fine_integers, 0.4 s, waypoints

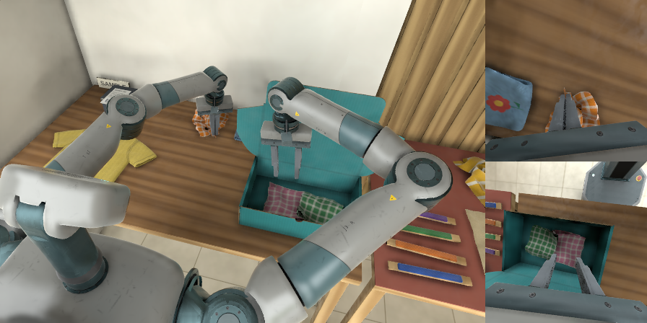R 541 -281 158, -1 -13 -99, 0 99 -13, 48. L 828 32 15, 14 6 -99, -43 90 0, 2. Base. Camera -125 -287 840, 70 15 -70, 24 -97 3
54067,-28061,15768,12,-31286,2094,4847,82804,3220,1482,-6673,29191,482,235,0,0,0

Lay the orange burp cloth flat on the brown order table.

54069,-28037,15771,13,-31284,2095,4847,82610,3173,2282,-6650,29182,507,45,-3,13,8
